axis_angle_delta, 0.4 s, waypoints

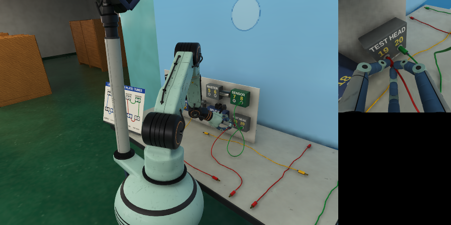R 565 113 109, 70 -45 -55, -71 -45 -54, 8, tips 0 -19 146, 8 1 142, -8 1 143. Base. Camera -413 -542 738, 57 71 -41, 76 -65 -7

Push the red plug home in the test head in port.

position: 1.7 -0.2 -0.1; rotation: 0.27 -0.91 0.32 0.1; gripper: 1.7; thumb: 0.0 0.1 0.0; index: -2.3 -0.6 -1.6; middle: 2.3 -0.6 -1.6
base: 0.0 0.0 0.0
